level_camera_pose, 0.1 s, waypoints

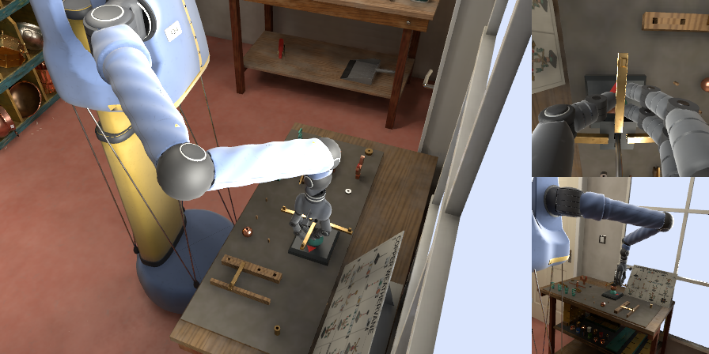R 102 1269 984, -6 100 3, -90 -6 43, 7, tips 0 -16 176, 15 14 178, -15 14 178. Base. Camera 1413, -2 72 70, 100 3 0
R525817496494600503410494543007t500500500i500500500m500500500 B500500500

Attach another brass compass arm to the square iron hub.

R526817496494600502409494541019t500492500i500508500m500507500 B500500501
